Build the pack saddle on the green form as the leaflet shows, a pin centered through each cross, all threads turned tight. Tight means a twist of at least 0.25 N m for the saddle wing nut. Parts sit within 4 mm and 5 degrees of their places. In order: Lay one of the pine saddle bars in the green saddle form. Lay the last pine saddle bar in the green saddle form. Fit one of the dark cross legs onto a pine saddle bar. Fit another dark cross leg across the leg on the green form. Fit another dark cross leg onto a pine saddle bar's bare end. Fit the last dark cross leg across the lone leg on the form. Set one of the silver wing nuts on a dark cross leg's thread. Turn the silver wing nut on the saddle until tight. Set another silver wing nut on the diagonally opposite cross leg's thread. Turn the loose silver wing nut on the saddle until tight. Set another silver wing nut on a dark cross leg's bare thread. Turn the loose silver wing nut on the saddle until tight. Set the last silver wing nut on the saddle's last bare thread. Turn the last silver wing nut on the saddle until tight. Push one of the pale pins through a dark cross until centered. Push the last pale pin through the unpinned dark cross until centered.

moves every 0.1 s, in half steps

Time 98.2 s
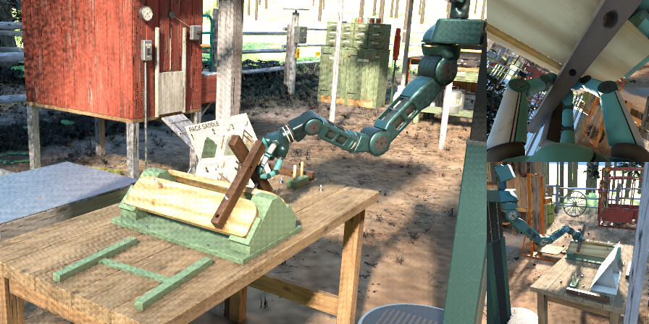C514 R511620679453563438581502441019t500472653i511507648m489506648e612602728

R499502496503504503500
R498502495507502498500
R497502497
hold
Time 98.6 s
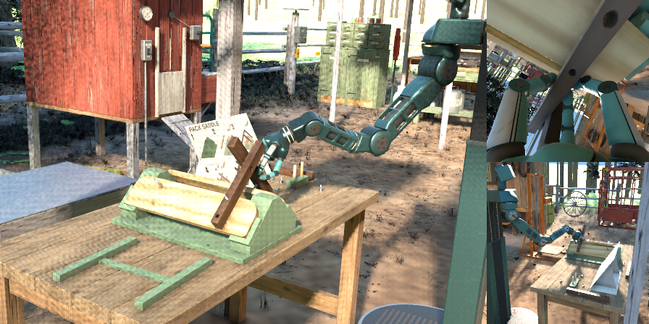C514 R511621678452565441579504439019t500472653i511506648m489506648e611601726

hold
hold
R499504497
R494510492
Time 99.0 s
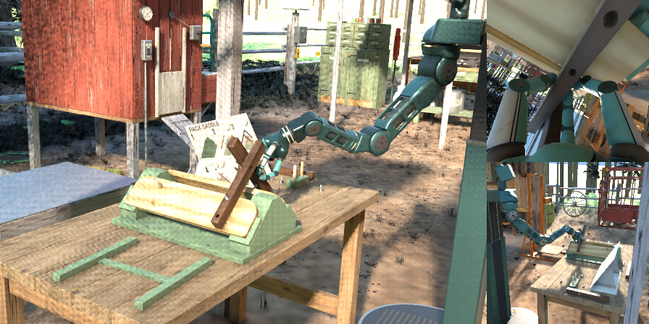C514 R511621678452565441579504439019t500472653i511506648m489506648e611601726

R492514487
R490516486500500500500
R491514488
R494510492
